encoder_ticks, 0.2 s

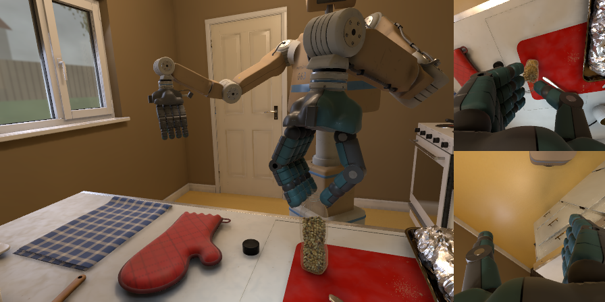R joints 56 16 61 18 -115 -81, 662 -241 1108, 0 0 -100, 0 100 0, 156, tips 0 -96 181, 43 93 184, 14 93 184, -14 93 184, -43 93 184. L joints 33 51 69 -131 102 114, 564 557 1075, 9 -2 -100, -51 86 -7, 19, tips 0 23 179, 43 -21 183, 14 -21 183, -14 -21 183, -43 -21 183. Torso joints 678. Camera 889 921 1259, -38 -90 -22, -92 40 -5
2686,2230,2745,2256,735,1128,156,0,-96,181,43,93,184,14,93,184,-14,93,184,-43,93,184,2427,2632,2828,555,3212,3349,19,0,23,179,43,-21,183,14,-21,183,-14,-21,183,-43,-21,183,678

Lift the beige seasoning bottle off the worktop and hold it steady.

2685,2230,2745,2256,735,1128,156,0,-96,181,43,93,184,14,93,184,-14,93,184,-43,93,184,2426,2634,2829,556,3213,3350,4,0,3,171,43,-12,180,14,-11,180,-14,-11,180,-43,-12,180,678
